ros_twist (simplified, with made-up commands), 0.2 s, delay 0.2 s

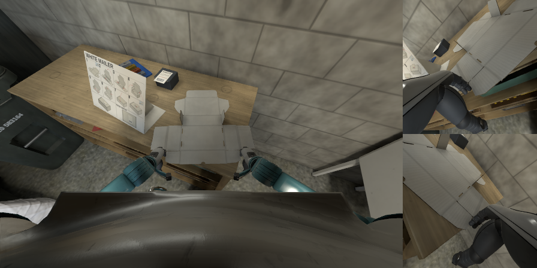R 301 -199 17, -5 -4 -100, 100 -2 -5, 72, tips 15 3 124, 17 90 125, 4 91 126. L 300 187 18, -6 4 -100, -100 0 6, 73, tips 15 -3 125, 20 -90 125, 4 -91 126. Base. Head 0 60. Camera 96 -1 640, 51 0 -86, 0 -100 0

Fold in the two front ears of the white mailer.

right_twist: {linear: {x: -0.001, y: 0.001, z: 0.022}, angular: {x: 0.63, y: 0.01, z: 0.01}}
right_gripper: {position: 0.073}
right_thumb: {thumb_x: 0.000, thumb_y: 0.000, thumb_z: 0.000}
right_index: {index_x: 0.005, index_y: 0.003, index_z: -0.001}
right_middle: {middle_x: 0.000, middle_y: 0.000, middle_z: 0.000}
left_twist: {linear: {x: -0.002, y: -0.001, z: 0.022}, angular: {x: -0.65, y: 0.01, z: 0.01}}
left_gripper: {position: 0.073}
left_thumb: {thumb_x: 0.000, thumb_y: 0.000, thumb_z: 0.000}
left_index: {index_x: 0.000, index_y: 0.000, index_z: 0.000}
left_middle: {middle_x: 0.000, middle_y: 0.000, middle_z: 0.000}
cmd_vel: {linear: {x: 0.000, y: 0.000}, angular: {z: 0.00}}
head: {pan: 0.00, tilt: 0.00}
